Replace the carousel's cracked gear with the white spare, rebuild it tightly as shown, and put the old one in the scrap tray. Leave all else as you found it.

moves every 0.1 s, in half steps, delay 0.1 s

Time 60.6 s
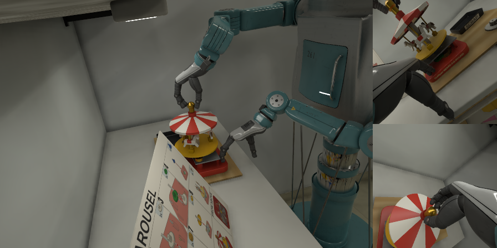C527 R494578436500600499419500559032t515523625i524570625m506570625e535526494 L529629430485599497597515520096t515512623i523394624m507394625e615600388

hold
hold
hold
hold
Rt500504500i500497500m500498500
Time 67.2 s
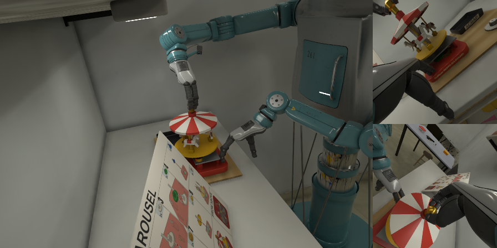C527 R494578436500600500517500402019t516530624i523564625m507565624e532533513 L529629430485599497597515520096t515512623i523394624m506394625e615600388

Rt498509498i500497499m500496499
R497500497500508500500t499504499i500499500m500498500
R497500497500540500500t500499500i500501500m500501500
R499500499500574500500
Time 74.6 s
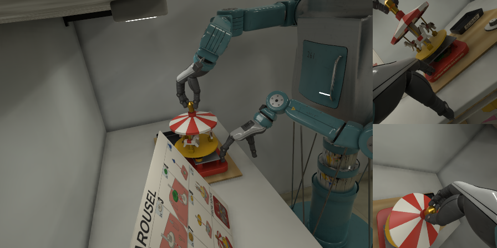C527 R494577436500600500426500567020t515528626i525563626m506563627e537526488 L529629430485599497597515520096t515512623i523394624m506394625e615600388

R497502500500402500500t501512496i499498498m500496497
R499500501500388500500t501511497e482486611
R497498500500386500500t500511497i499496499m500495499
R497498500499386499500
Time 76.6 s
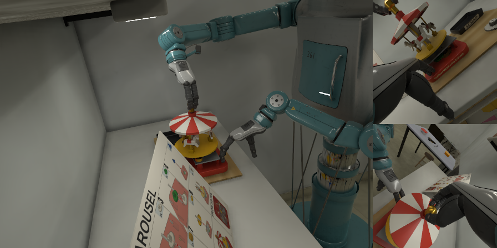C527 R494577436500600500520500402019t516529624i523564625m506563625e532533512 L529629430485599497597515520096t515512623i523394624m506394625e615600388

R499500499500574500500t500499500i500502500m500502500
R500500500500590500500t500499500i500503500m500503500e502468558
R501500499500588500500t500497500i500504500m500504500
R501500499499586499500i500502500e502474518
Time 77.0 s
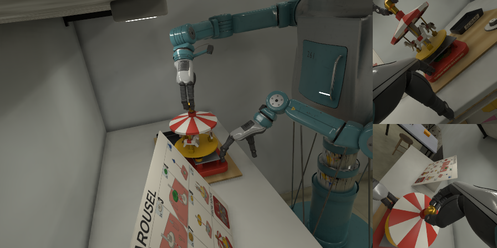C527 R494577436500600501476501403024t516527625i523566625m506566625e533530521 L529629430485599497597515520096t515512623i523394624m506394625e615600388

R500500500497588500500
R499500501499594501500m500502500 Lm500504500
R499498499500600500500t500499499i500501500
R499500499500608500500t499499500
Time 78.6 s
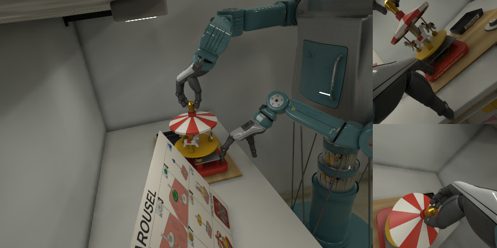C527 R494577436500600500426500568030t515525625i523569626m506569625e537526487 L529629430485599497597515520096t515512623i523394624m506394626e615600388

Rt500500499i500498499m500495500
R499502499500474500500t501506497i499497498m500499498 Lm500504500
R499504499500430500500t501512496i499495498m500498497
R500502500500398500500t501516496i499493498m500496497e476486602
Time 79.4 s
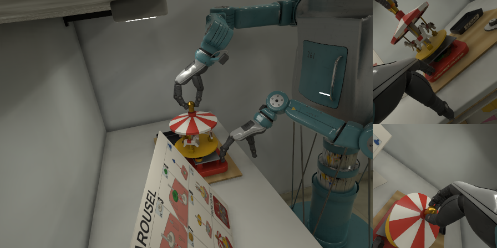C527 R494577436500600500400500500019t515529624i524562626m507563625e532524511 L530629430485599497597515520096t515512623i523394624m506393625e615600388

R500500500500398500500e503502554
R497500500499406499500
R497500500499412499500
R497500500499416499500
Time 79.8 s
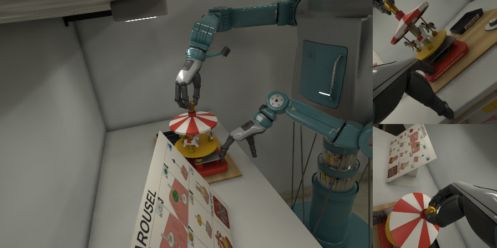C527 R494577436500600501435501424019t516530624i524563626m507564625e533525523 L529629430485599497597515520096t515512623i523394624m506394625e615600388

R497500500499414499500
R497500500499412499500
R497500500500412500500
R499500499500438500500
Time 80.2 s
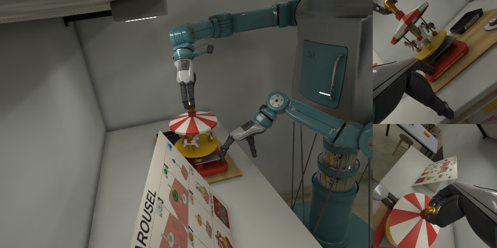C527 R494577436500600500492500400019t516530624i524563626m507564625e532531519 L529629430485599497597515520096t515512623i523394624m506393625e615600388

Rt499512497
R500500500500494500500
hold
Rt498509498i499494499m500497499
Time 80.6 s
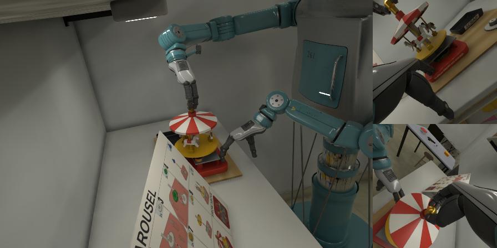C527 R494577436500600500520500402019t516530624i524563626m507564625e532533512 L529629430485599497597515520096t515512623i523394624m506394625e615600388

Rt499508498i499495499
Rt500503499i500498499m500499499
R499500499500504500500t501500500i500501500m500500499
R499500499500532500500t500499500m500501500
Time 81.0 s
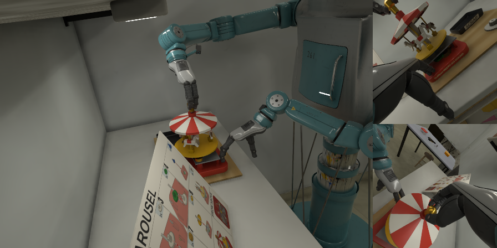C527 R494577436500600500520500402019t516529625i524563626m507564625e532533512 L529629430485599497597515520096t515512623i523394624m506394625e615600388

R499500501500570500500t500499500i500502500m500502500
R499500501500588500500t500499500i500503500m500503501
R501500499500588500500t500496499i500505499m500505500e502462538
R501500499499586499500i499506499 Lm501504501
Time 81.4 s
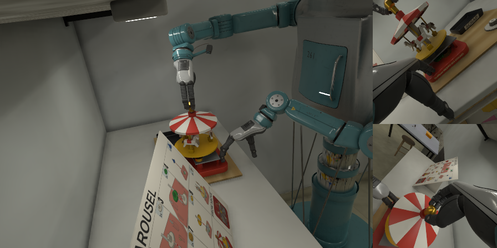C527 R494577436500600501479501402024t516527625i525566626m507566625e533531521 L529629430485599497597515520096t515512623i523394624m506394625e615600388

R501500499499588499500t500497500i499504500m500503500e500478500
R500500500499592499500
R499500499499598501500 Lm500504501
R499500499499606501500i500499500
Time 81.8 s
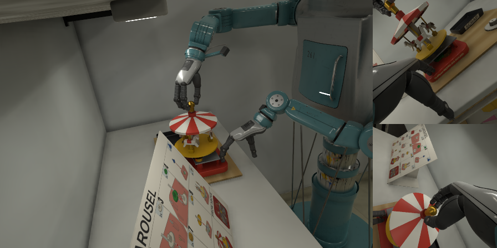C527 R494577436501600500425501434032t516523624i524571626m507570625e533525522 L529629430485599497597515520096t515512623i523394624m507394625e615600388

R499500499500612500500e499490415
R499500499501616499500
R499500499503616500500
R500500500503616500500t499500500e523508385
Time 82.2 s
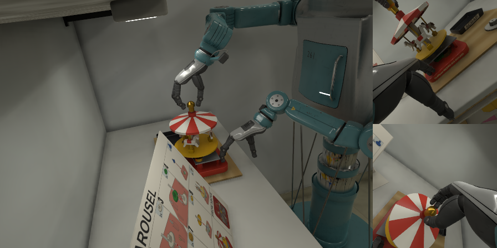C527 R494577436500600499400500508032t516523624i524570626m507570625e532524506 L529629430485599497597515520096t515512623i523394624m507394625e615600388

R503502500503598500500
R506502500501554499500
R504502501501518499500
hold
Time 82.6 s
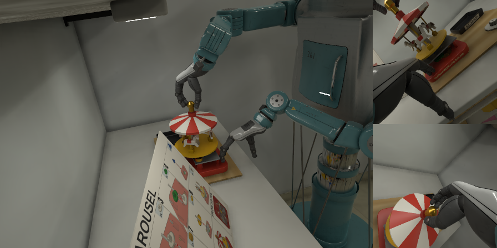C527 R494577435500600500426500567032t515523624i524570626m507570625e537526488 L529629430485599497597515520096t515512623i523394624m507394625e615600388

hold
R499502499500498500500t500505500i500495500m500496500
Rt500511500i500489500m500490500
Rt500512500i500487500m500489500
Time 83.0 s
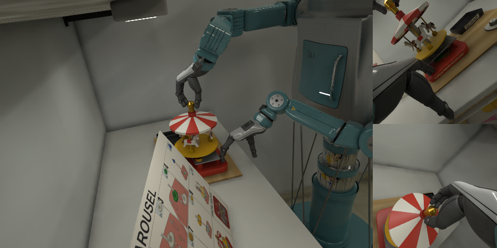C527 R494577436500600500426500568031t515524624i524569626m507569625e537526487 L529629430485599497597515520096t515512623i523394624m507394625e615600388

R500500500500492500500t500502499i500499499m499500500
R500500500500452500500t501505498i499500499m499501499
R500500500500410500500t501510496i499498497m499499497e476486588
R499500501500390500500t501511497i499495498m500496498
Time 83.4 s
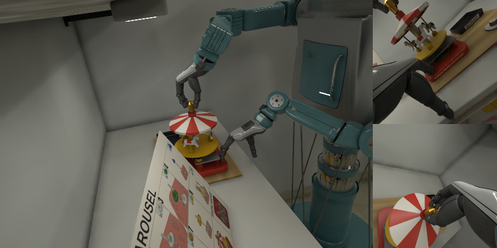C527 R494577435500600500417500556021t515528625i524564626m506565625e535525491 L529629430485599497597515520096t515512623i523394624m507394625e615600388

R499500501499386499500t500511497i500494498m500495498
R499498501499386499500t499511497e494496603
R499498501499388499500m500496499
R499498501500396500500t498511497i499495499
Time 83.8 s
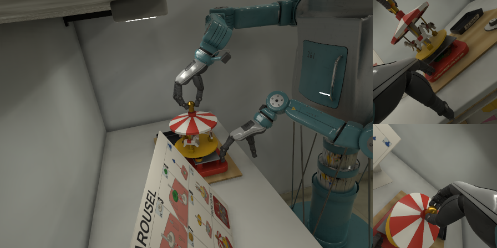C527 R494577435500600500402500479019t517530624i524563625m506564624e532524513 L529629430485599497597515520096t515512623i523394624m507394625e615600388

R497498500497402500500e503504548
R497498500497408500500 Lm499504501
R496498501499414499500
R496500501499416499500
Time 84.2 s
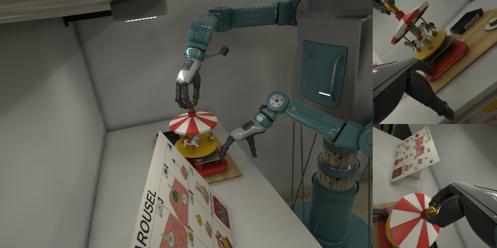C527 R494577436500600501441500419019t516530624i524563625m506565625e533525524 L529629430485599497597515520096t515512623i523394624m506394625e615600388

R496498499500412500500
R496498499500410500500
R496498499499422499500
R499498499497456500500 Lm500504500
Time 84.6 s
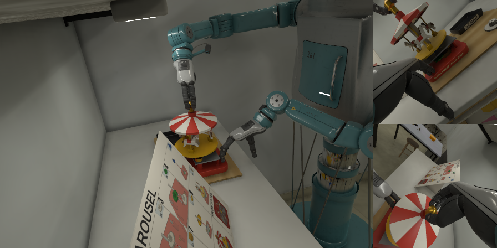C527 R494577436500600501500501400019t516530624i524563625m506564625e532532517 L529629430485599497597515520096t515512623i523394624m506393625e615600388

hold
R499498499500498500500
Rt497510497
hold
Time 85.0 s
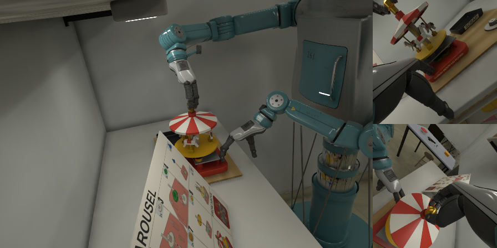C527 R494577436500600500520500402019t516530624i524563625m506564625e532533513 L529629430485599497597515520096t515512623i523394624m506393625e615600388

Rt498506498i499497499m500497499 Lm500504501
Rt500501500i500499500m500499500
R497500497500516500500t501499500i500501500m500501500 Lm501505502
R496500499500552500500t500499500i500502500m500502500
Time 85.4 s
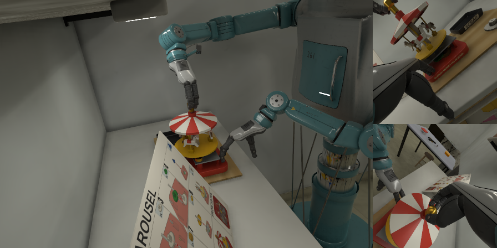C527 R494577436500600500520500402020t516529624i524563625m506565625e532533513 L529629430485599497597515520096t515512623i523394624m506393625e615600388

R497500500500582500500t500499500i500503500m500503500
R500500500499590499500t500498500i500503500m500503500 Lm500504501
R501500499499586499500t500497500i500504500m500503500
R501500499499586499500
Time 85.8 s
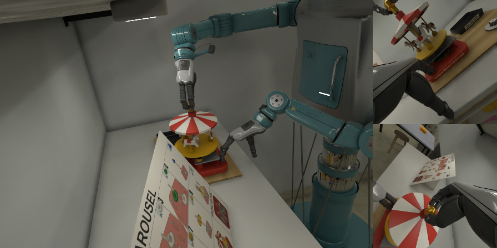C527 R494577436499600501471500404025t516527624i524566625m506567625e533530522 L529629430485599497597515520096t515512623i523394624m507394626e615600388

R500500500500590500500
R500500500500594500500t499499500i500501500m500501500
R500498497500602500500t499499500
R499500499500610500500
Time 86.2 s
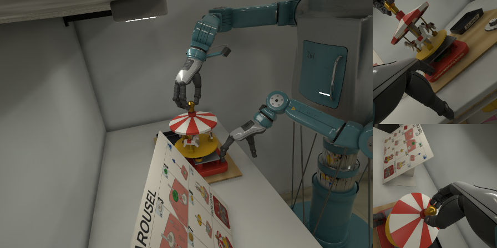C527 R494577436500600501425500434030t516525624i524569625m506569625e532524521 L529629430485599497597515520096t515512623i523394624m506394626e615600388

R499500499500614500500e502494407
R499500499501616501500
R499498499501616501500 Lm500504500
R501500499500612500500
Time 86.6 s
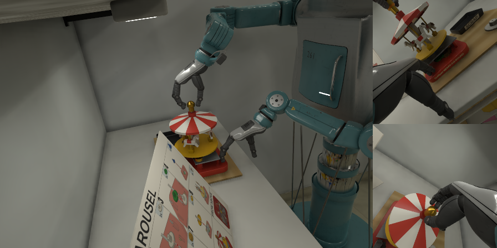C527 R494577436500600499400500508031t515524624i524570625m506570625e533524503 L529629430485599497597515520096t515512623i523394624m506394626e615600388

R503502500501578499500
R504504501503534500500e512500462
hold
R501500501501500499500 Lm500504501
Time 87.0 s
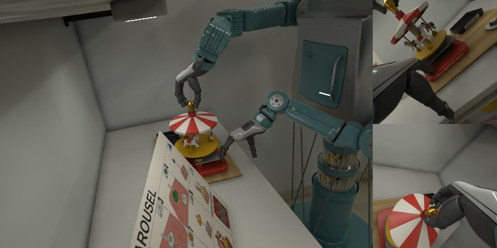C527 R494577436499600500426500568031t515524624i524570625m506570625e537526488 L529629430485599497597515520096t515512623i523394624m507394625e615600388

hold
hold
Rt500502500i500499500m500499500
Rt500507500i500493500m500494500
R499500499500498500500t500512500i500488500m500489500
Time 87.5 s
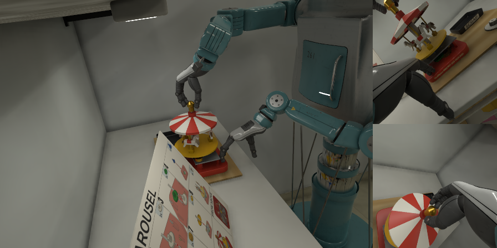C527 R494577436500600500426500568031t515524624i524570625m506570625e537525487 L529629430485599497597515520096t515512623i523394624m507394625e615600388

R499500499500490500500t500511500i500489500m500489500 Lm500504502
R497500500500454500500t500501499i499501500m500502500
R499502501499412499500t501506497i498501498m500501498
R499502501499390499500t501511496i498499498m500499498e477488609
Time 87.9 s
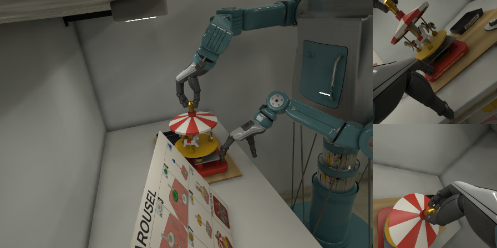C527 R494577436500600501422499563019t515529626i525562626m506563626e535525491 L529629430485599497597515520096t515512623i523394624m507394625e615600388

R499500501500386500500m500497498
R499500501500386500500t499511497i500495499m500496499
R499500501499388499500e500504589
R499498501499394499500m500496499 Lm499504500
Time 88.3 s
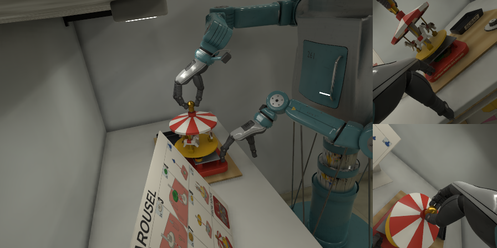C527 R494577435500600501401500489020t516530624i523564625m506565624e532524513 L530629430485599497597515520096t515512623i523394624m507394626e615600388

R497500500499402499500e505504549
R497500500497410500500
R497498500497414500500
R497500500499414499500
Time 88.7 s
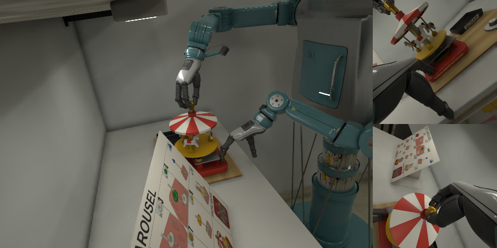C527 R494577436500600501441500419019t516530624i524564625m506565625e533525524 L529629430485599497597515520096t515512623i523394624m506394625e615600388

R496500499499412499500 Lm500504501
R496498499500408500500
R497498497500422500500
R499500499499458499500
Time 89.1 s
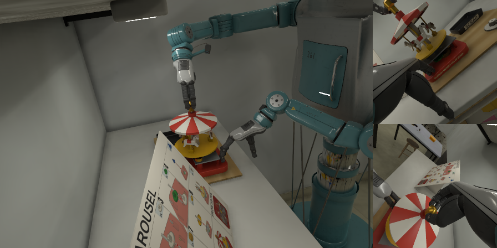C527 R494577436499600501501501400019t516530624i524564625m506565625e532532517 L530629430485599497597515520096t515512623i523394624m506393625e615600388

hold
Lm500504501
Rt497508498i499496499
Rt498505499i500498499m500498499
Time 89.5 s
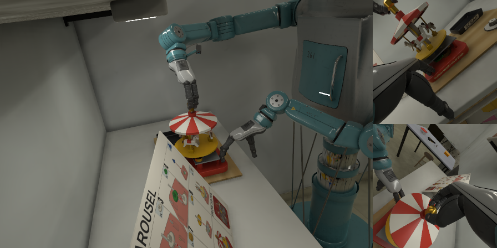C527 R494577436500600500519500402019t516530624i524564625m506564625e532533513 L529629430485599497597515520096t515512623i523394624m506393625e615600388

Rt500501500i500499500m500499500
R499500499500518500500t501499500i500501500m500501500
R499500499500554500500t500499500i500502500m500502500
R499500499500582500500t500499500i500503500m500503500
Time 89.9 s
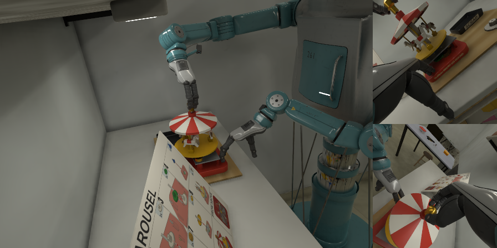C527 R494577436500600500515500401021t516528624i524564625m506565625e532533514 L529629430485599497597515520096t515512623i523394624m506394625e615600388

R500500500500590500500t500498500i500503500m500503500
R501500499499588499500t500497499i500503500m500503500
R501500499499586499500i500503500
R500500500499590499500t500498500
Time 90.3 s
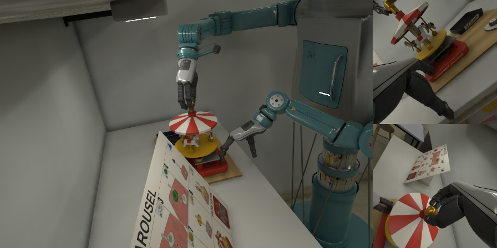C527 R494577436500600501455501411027t516526624i524568625m506568625e533528523 L529629430485599497597515520096t515512623i523394624m506394625e615600388

R499500499500594500500m500501500
R499498499499602501500t499499500
R499500499500610500500t499499500 Lm501504501
R499500499500616500500e503492405
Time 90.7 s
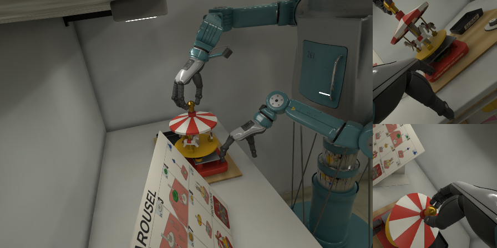C527 R494577436500600500409500459031t516524624i524570625m506570625e532524518 L529629430485599497597515520096t515512623i523394624m506394625e615600388

R499500499501616501500
R500500500501616501500
R503502500501610499500
R503502500501574499500
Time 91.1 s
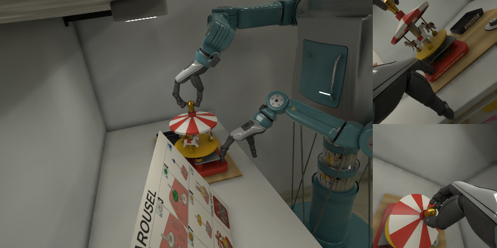C527 R493577436499600499409500540031t515523624i524570625m506570625e534524497 L529629430485599497597515520096t515512623i523394624m507394625e615600388

Lm500503501
hold
Lm499503501
hold
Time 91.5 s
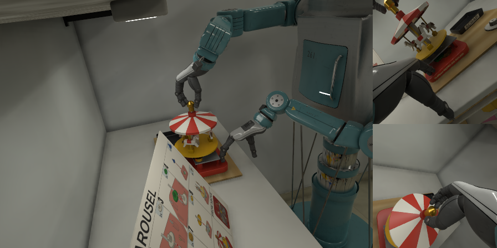C527 R494577436500600500426500568031t515523624i524570625m506570625e537526488 L529629430485599497597515520096t515512623i523394624m507394625e615600388

hold
Rt500504500i500496500m500496500
Rt500510500i500490500m500490500
Rt500511500i500489500m500489500
R500500500500498500500i500495500m500493500
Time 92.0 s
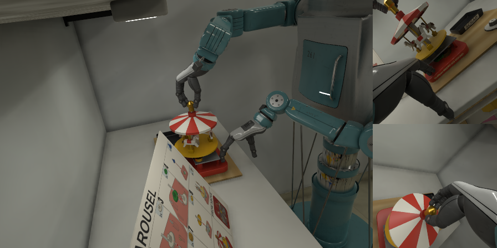C527 R494577436500600500426500567021t515528624i524564625m506564625e537526488 L529629430485599497597515520096t515512623i523394624m506394625e615600388

R500498500500494500500t501504499i499500499m500500499
R500498500500486500500t501510496i498498498m500498497e494486511
R500498500500474500500t501514495i498495497m500495496
R497496500500460500500i499494498
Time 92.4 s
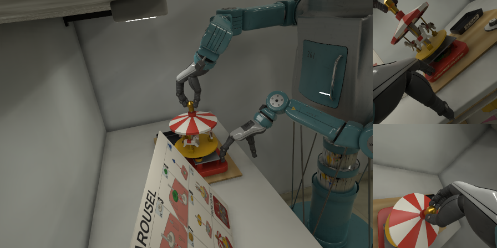C527 R494577436500600500421500562020t516529624i524564625m506564625e536525489 L529629430485599497597515520096t515512623i523394624m506394625e615600388

R497496500500434500500t500514496i499491498m499492498 Lm500504501
R497496500500410500500
R499496501500398500500
R499496501499394499500t500515496e493496596
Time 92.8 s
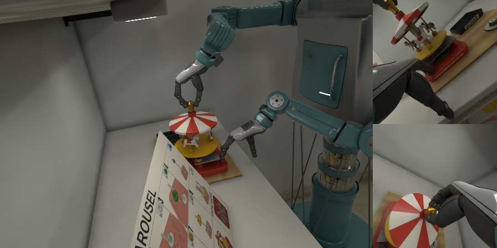C527 R494577436500600501403500523019t516529624i524563625m506563625e533524502 L530629430485599497597515520096t515512623i523394624m506393625e615600388

R500496500499394499500
R500496500499396499500
R500496500499402499500
R499496501497406500500
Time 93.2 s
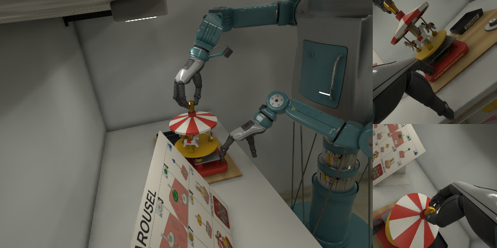C527 R494577436500600501419501442018t516530624i524563625m505563625e532524519 L529629430485599497597515520096t515512623i523394624m506394625e615600388

R499496499497408500500
R499496499499412499500 Lm500503500
R499496499500412500500
R499500499500408500500
